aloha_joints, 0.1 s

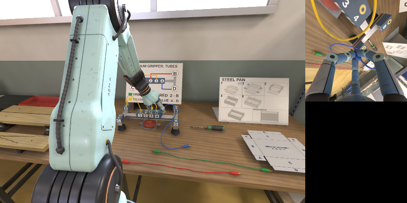R joints -3 26 110 -50 41 116, 509 -101 166, 19 -49 -85, 22 -82 53, 9, tips 0 -11 144, 12 4 146, -13 4 145. Torso joints 316. Base. Camera -146 -159 578, 87 14 -47, 14 -99 -3
[-0.048, 0.445, 1.918, -0.875, 0.718, 2.020, 0.06, 0.000, -0.011, 0.144, 0.012, 0.004, 0.146, -0.013, 0.004, 0.145, 0.316, 0.000, 0.000, 0.000]

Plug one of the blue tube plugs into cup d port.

[-0.020, 0.487, 1.920, -1.105, 0.745, 2.155, 0.00, 0.000, -0.011, 0.144, 0.004, 0.002, 0.142, -0.005, 0.003, 0.142, 0.316, 0.000, 0.000, 0.000]
